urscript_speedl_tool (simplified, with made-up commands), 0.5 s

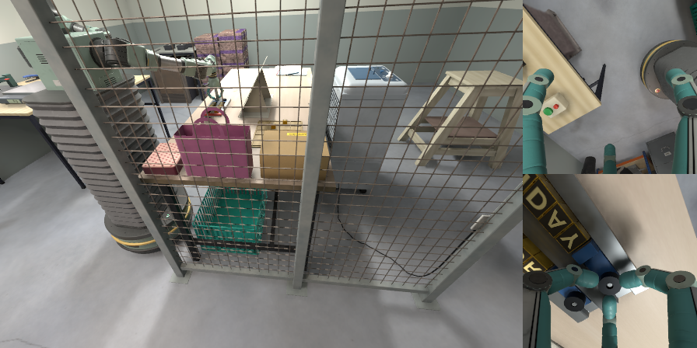R -345 550 1552, 0 100 0, -32 0 95, 28, tips 0 -23 132, 18 10 132, -19 10 132. L -1179 309 1586, 0 100 0, 99 0 -17, 142, tips 0 82 147, 71 -41 147, -71 -41 147. Base. Camera 579, -3 63 78, 100 5 0

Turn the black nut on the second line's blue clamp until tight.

right: speedl(in_tool([0.000, 0.000, 0.000, 0.00, -0.01, -2.10]), a=5)
right: rq_move(201)
right: set_thumb([0.000, 0.000, 0.000])
right: set_index([0.003, 0.001, 0.000])
right: set_middle([-0.002, 0.002, 0.000])
left: speedl(in_tool([0.000, 0.000, 0.000, 0.00, 0.00, 0.00]), a=5)
left: rq_move(0)
left: set_thumb([0.000, 0.000, 0.000])
left: set_index([0.000, 0.000, 0.000])
left: set_middle([0.000, 0.000, 0.000])
set_base([0.000, 0.000, 0.000])
